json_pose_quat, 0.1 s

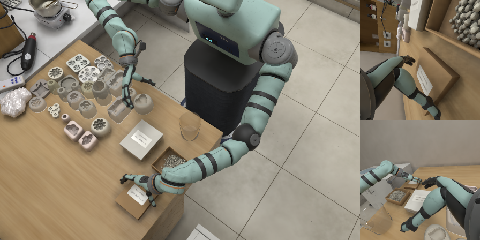R 514 -75 159, 0 82 -57, 100 0 0, 81, tips 12 -19 99, 18 97 100, 3 97 101. L 769 100 19, 50 0 -87, 0 100 0, 81, tips 13 27 92, 18 -108 92, 3 -108 93. Camera 876 373 1031, -37 -29 -88, -61 80 -1
{"right": {"position": [0.514, -0.075, 0.159], "rotation": [0.327, -0.628, -0.627, -0.326], "gripper": 0.081, "thumb": [0.012, -0.019, 0.099], "index": [0.018, 0.097, 0.100], "middle": [0.003, 0.097, 0.101]}, "left": {"position": [0.769, 0.100, 0.019], "rotation": [0.257, -0.002, 0.966, -0.002], "gripper": 0.081, "thumb": [0.013, 0.027, 0.092], "index": [0.018, -0.108, 0.092], "middle": [0.003, -0.108, 0.093]}}

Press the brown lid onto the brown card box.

{"right": {"position": [0.513, -0.075, 0.160], "thumb": [0.013, -0.020, 0.098], "index": [0.018, 0.098, 0.100]}, "left": {"position": [0.769, 0.100, 0.012], "thumb": [0.013, 0.028, 0.093], "index": [0.018, -0.105, 0.094], "middle": [0.003, -0.106, 0.094]}}
